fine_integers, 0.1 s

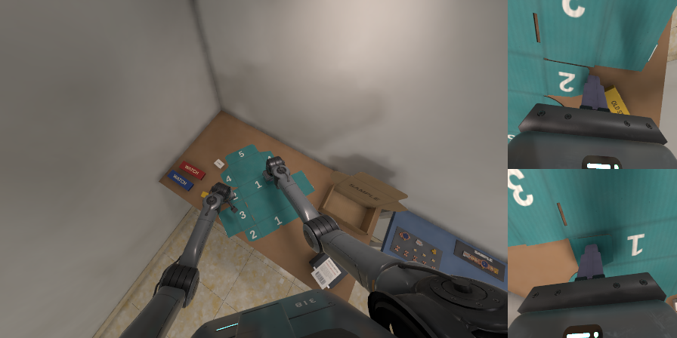R 491 -182 20, 0 0 -100, -23 97 0, 0. L 426 85 13, 0 1 -100, -23 97 1, 0. Base. Camera 214 -13 970, 35 -9 -93, -24 -97 0
49124,-18212,2019,-3690,31189,42,0,42637,8527,1284,3695,-31181,-147,0,0,0,0

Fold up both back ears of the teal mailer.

49027,-18288,1348,-3659,31180,23,44,42917,7450,3484,3634,-31231,32,0,11,8,6
